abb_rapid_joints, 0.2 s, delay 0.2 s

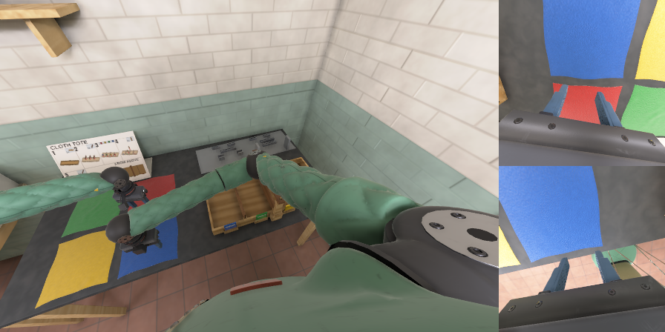R joints 59 1 -98 101 58 -88 104, 466 281 128, 0 0 -100, -3 -100 0, 49. L joints 80 57 -111 110 -106 65 45, 671 321 153, 0 0 -100, 21 98 -1, 52. Torso joints 928. Base. Head -20 48. Camera 139 -19 864, 62 -23 -75, -34 -94 1
T_ROB_R: MoveAbsJ [59.2,1.2,-97.9,101.0,57.6,-88.4,104.4], vmax, fine, tool0;
T_ROB_R: g_MoveTo 49.5;
T_ROB_L: MoveAbsJ [80.3,56.7,-110.8,109.5,-106.2,64.8,45.1], vmax, fine, tool0;
T_ROB_L: g_MoveTo 52.0;
Set_torso [927.5];
Set_base [0.0,0.0,0.0];
Set_head [-20.1,48.0];

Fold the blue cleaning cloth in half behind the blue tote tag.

T_ROB_R: MoveAbsJ [56.4,-3.7,-100.2,92.2,55.5,-84.5,102.5], vmax, fine, tool0;
T_ROB_L: MoveAbsJ [75.5,56.3,-111.9,106.1,-109.6,60.4,54.8], vmax, fine, tool0;
Set_base [-0.1,0.0,0.0];
